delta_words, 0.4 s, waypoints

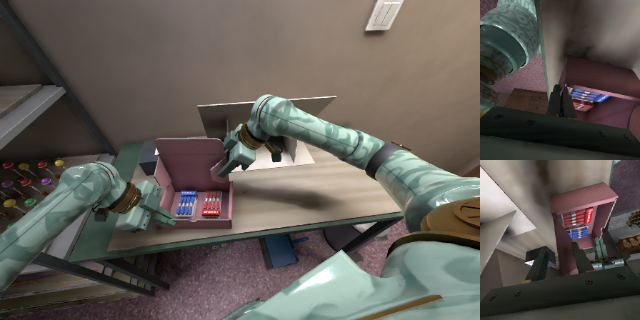R -49 385 332, -57 82 1, -1 1 -100, 44. L -192 469 207, 50 86 0, 1 0 100, 3. Base. Head -27 47. Camera 540, 0 73 68, 100 0 0

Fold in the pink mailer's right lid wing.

R left 5 down 1 away 2 tipaway 0 L down 5 near 1 cw 1 close 3 B500500500 E501500
